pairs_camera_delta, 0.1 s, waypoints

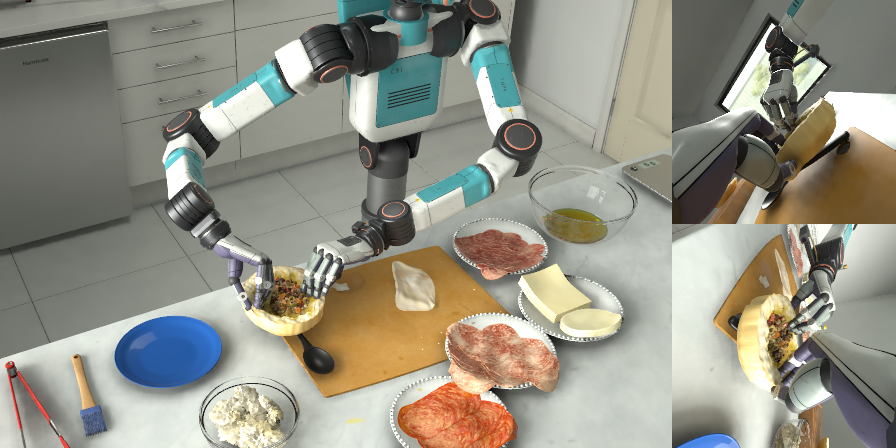R -156 150 1679, 9 100 -2, 99 -9 14, 6, tips 15 37 123, 21 60 122, 4 56 122, -12 52 119, -28 54 107. L -45 130 1733, -46 89 2, 68 33 66, 11, tips 16 -36 121, 22 -65 123, 4 -60 123, -13 -57 120, -27 -57 107. Camera 1158, 2 -83 -56

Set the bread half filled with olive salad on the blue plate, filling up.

R: position x=-69 y=-9 z=+10 rotation rx=+0.1 ry=-0.1 rz=+0.3 grip=-4 thumb thumb_x=+0 thumb_y=+2 thumb_z=-1 index index_x=+0 index_y=-3 index_z=-1 middle middle_x=+1 middle_y=+1 middle_z=+0 ring ring_x=+0 ring_y=+0 ring_z=+0 little little_x=+0 little_y=+0 little_z=+0 | L: position x=-70 y=-7 z=+14 rotation rx=+0.1 ry=+0.1 rz=-0.1 grip=-11 thumb thumb_x=+0 thumb_y=-6 thumb_z=-2 index index_x=+0 index_y=+7 index_z=-1 middle middle_x=+0 middle_y=+2 middle_z=+0 ring ring_x=+0 ring_y=+2 ring_z=-1
